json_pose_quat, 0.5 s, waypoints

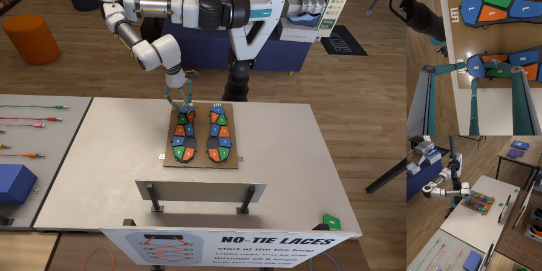R 268 -358 39, -5 19 -98, 66 -73 -18, 51, tips 0 -31 199, 29 17 200, -27 15 199. Base. Camera 989 -465 733, -61 16 -78, 23 97 3
{"arm": {"position": [0.268, -0.358, 0.039], "rotation": [0.100, -0.930, -0.352, -0.010], "gripper": 0.051, "thumb": [0.000, -0.031, 0.199], "index": [0.029, 0.017, 0.200], "middle": [-0.027, 0.015, 0.199]}, "base": [0.000, 0.000, 0.000]}

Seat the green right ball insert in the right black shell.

{"arm": {"position": [0.268, -0.359, 0.066], "rotation": [0.027, -0.935, -0.355, -0.002], "gripper": 0.052, "thumb": [0.000, -0.032, 0.199], "middle": [-0.028, 0.016, 0.199]}}
